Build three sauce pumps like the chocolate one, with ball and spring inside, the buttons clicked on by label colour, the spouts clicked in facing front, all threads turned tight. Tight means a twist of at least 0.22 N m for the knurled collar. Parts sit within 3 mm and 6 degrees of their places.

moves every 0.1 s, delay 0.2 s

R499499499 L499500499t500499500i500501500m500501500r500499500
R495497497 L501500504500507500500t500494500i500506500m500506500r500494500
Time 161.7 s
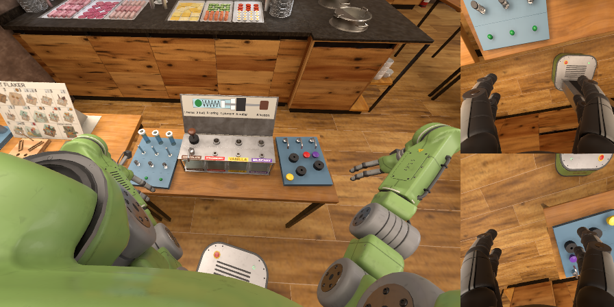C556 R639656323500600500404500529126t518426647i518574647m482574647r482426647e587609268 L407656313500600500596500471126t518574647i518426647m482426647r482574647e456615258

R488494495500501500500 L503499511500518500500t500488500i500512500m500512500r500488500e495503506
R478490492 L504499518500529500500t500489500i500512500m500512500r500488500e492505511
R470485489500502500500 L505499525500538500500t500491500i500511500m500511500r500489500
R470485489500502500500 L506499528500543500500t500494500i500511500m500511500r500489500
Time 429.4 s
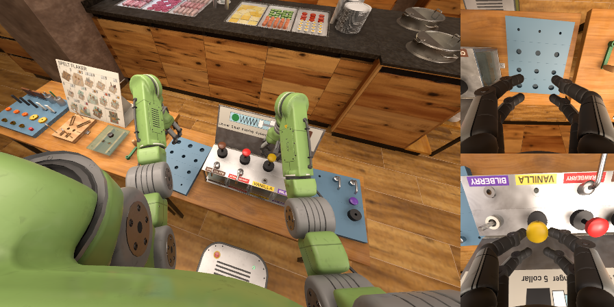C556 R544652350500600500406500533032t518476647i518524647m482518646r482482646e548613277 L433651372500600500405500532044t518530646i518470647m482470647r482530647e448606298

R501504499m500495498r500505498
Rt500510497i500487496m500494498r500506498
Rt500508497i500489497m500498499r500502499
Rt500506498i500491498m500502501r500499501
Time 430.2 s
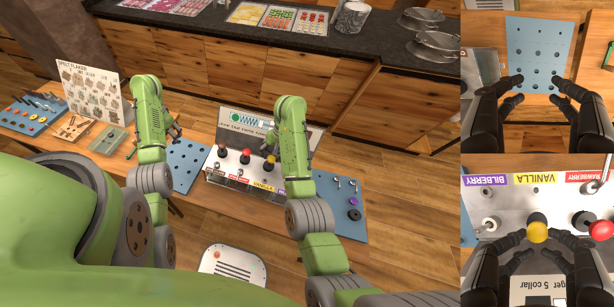C556 R544654350500600500406500533032t518477647i518524647m482515645r482486645e548614276 L433651372500600500405500532044t518530646i518470647m482470647r482530647e448607298

Rt500498500i500502500m500501500r500498500
Rt500498500i500502500m500503500r500497500
R501498498t500495500i500505500m500508501r500491501
R500492498m500512502r500488502
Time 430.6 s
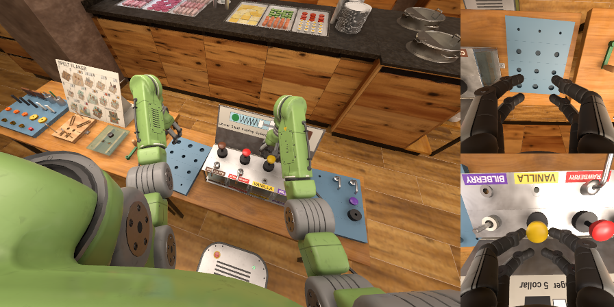C556 R544655350500600500405500532035t518475647i518526647m482514644r482486644e548614276 L433651371500600500405500532044t518530646i518470647m482470647r482530647e448607298

R500486499t500497499i500502499m500511502r500488502
R501488499m500508502
R501492499m500505501r500495501
R501496498
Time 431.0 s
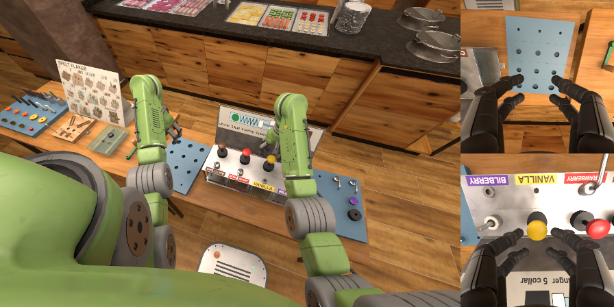C556 R544651350500600500405500532043t518470647i518530647m482526646r482474646e548611276 L433651371500600500405500532044t518530646i518470647m482470647r482530647e448607298

hold
R500499498500501500500
hold
hold
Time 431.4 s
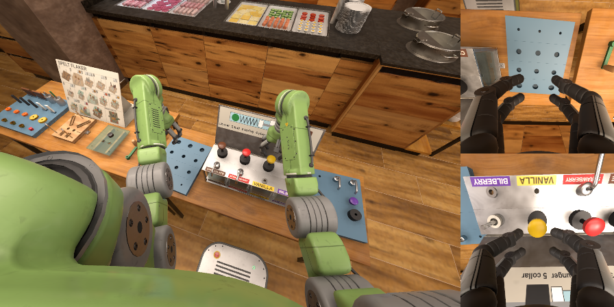C556 R544649350500600500405500532043t518470646i518529646m482529646r482471646e548611277 L433651371500600500405500532044t518530646i518470647m482470647r482530647e448607298

R501500499t500502500i500498500m500497500r500502500
Rt500505500i500496500m500495500r500505500
hold
Rt500505500i500496500m500495500r500505500
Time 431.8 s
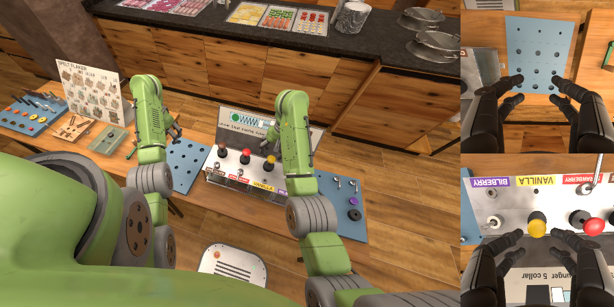C556 R544650350500600500406500533040t518472646i518528646m482527646r482473646e548611277 L433651371500600500405500532044t518530646i518470647m482470647r482530647e448607298

Rt500505500i500496500m500495500r500505500
Rt500505500i500496500m500495500
Rt500505500i500496500m500495500r500504500
Rt500505500i500496500m500495500r500504500
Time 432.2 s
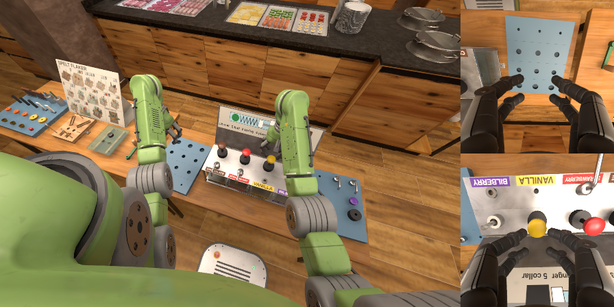C556 R544650350500600500406500533029t518478646i518523646m482521646r482478646e548611277 L433651371500600500405500532044t518530646i518470647m482470647r482530647e448607298

Rt500504500i500496500m500495500r500504500
Rt500504500i500496500m500495500r500504500
Rt500504500i500496500m500495500r500504500
Rt500504500i500496500m500495500r500504500
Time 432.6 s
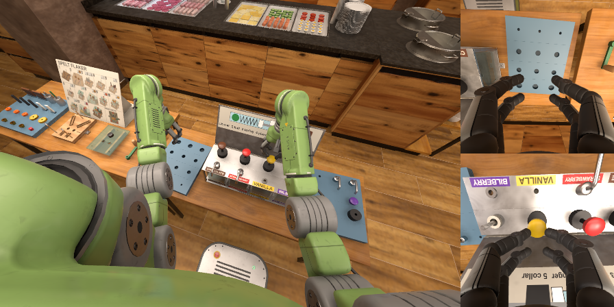C556 R544650350500600500406500533019t518484646i518519646m482516647r482483646e548611277 L433651371500600500405500532044t518530646i518470647m482470647r482530647e448607298

Rt500504500i500496500m500495500r500504500
Rt500504500i500496500m500495500r500505500
Rt500504500i500496500m500495500r500505500
Rt500504500i500496500m500495500r500505500
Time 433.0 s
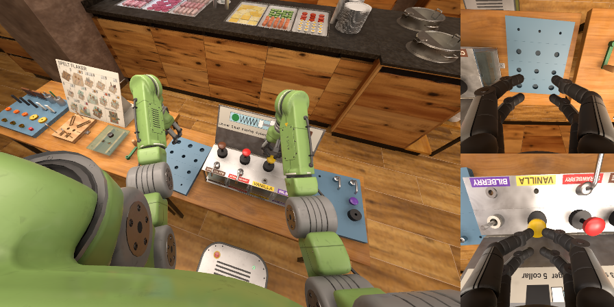C556 R544650350500600500406500533009t518489646i518514646m482510647r482487646e548611277 L433651371500600500405500532044t518530646i518470647m482470647r482530647e448607298

Rt500504500i500496500m500495500r500505500
Rt500504500i500496500m500497500r500505500
Rt500503500i500496500r500505500
R501503498t500502500i500496500
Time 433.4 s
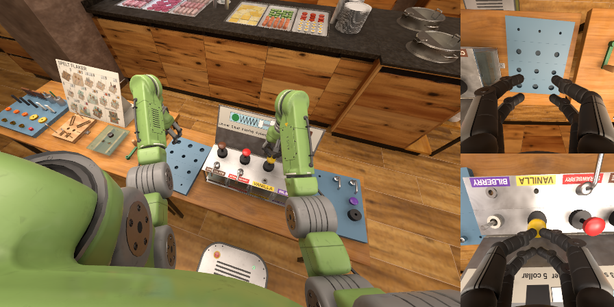C556 R544650350500600500406500533000t518494646i518510646m482506647r482492647e548611277 L433651371500600500405500532044t518530646i518470647m482470647r482530647e448607298

R501507498i500496500
R501508499i500499499m500496498r500504498
R501510498t500510495i500486493m500483491r500517491
R501513498t500522487i500470481m500467479r500533479
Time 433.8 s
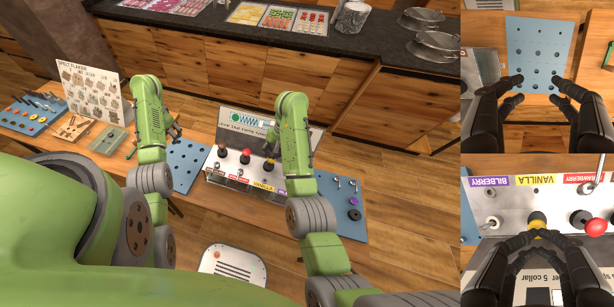C556 R544651350500600500406500533000t518495647i518508647m482507648r482493648e548612277 L433651372500600500405500532044t518530646i518470647m482470647r482530647e448607298

R501515498t500530479i500458468m500456464r500544464
R501517499r500543465
R500517499t500528481i500459470
R500516498
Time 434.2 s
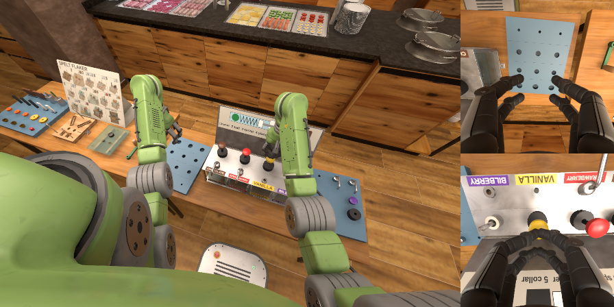C556 R545652352499600500406499533000t518498644i518507644m482504646r482495646e549613279 L433651372500600500405500532044t518530646i518470647m482470647r482530647e448607299

hold
hold
R500506498t500524484i500463475m500461470r500538470
R501495499t500509494i500480489m500479486r500521486
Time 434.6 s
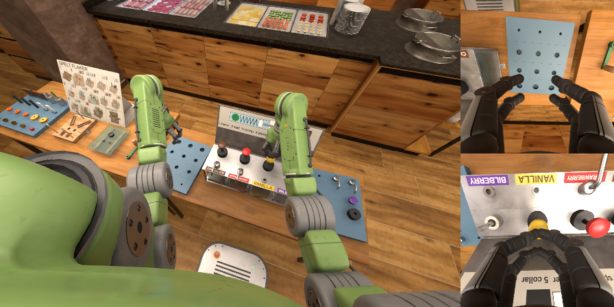C556 R545652352499600500406499533000t519498644i518507644m482504646r482495646e549613279 L433651372500600500405500532044t518530646i518470647m482470647r482530647e448607300

R503484500t500491501i500502500m500504498r500496498
R507476497t500485502i500511502m500513500r500487500
R520482489t500487502
R534493483501499500500r500490502
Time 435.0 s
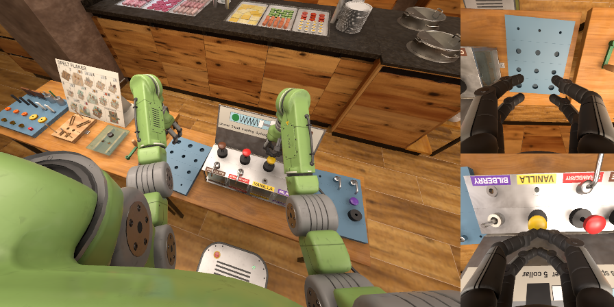C556 R546646350500600499406500533002t518490645i518508645m482508645r482492645e549608276 L433651371500600500405500532044t518530646i518470647m482470647r482530647e448606297

R547499480
R556500480
R559503480499499499500
R557508481
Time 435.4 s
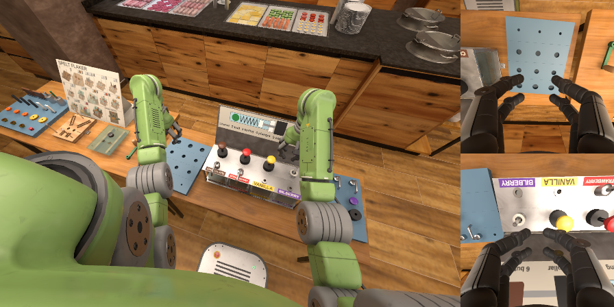C556 R565645343499600501405499532019t518482646i518518647m482517646r482482647e556608271 L433651372500600500405500532044t518530646i518470647m482470647r482530647e448607298

R554519483
R551529487500499500500
R550535493
R551535498500499499500
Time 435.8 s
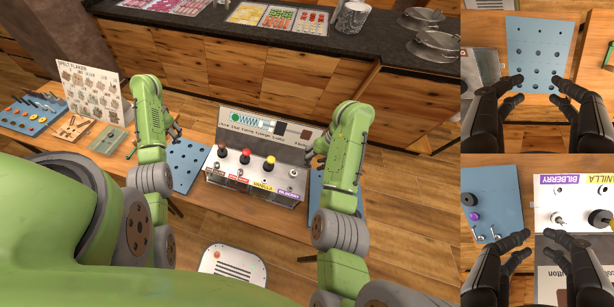C556 R589653336499600500405499530020t518482646i518518647m482518646r482482647e564613267 L433651372500600500405500532044t518530646i518470647m482470647r482530647e448607298

R551535501
R550536501
R550535501501499499500
R548533501
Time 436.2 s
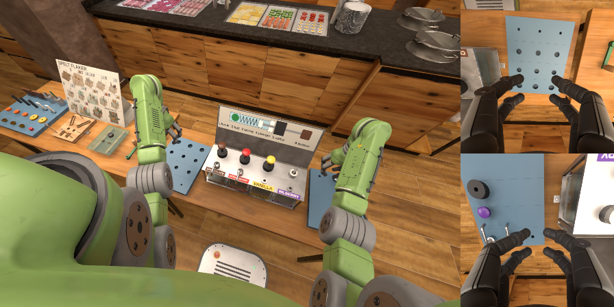C556 R611669336499600499404499529020t518482646i518518647m482518646r482482647e573618270 L433651372500600500405500532044t518530646i518470647m482470647r482530647e448607298

R539526500
R528519500
R517511500
R508505500
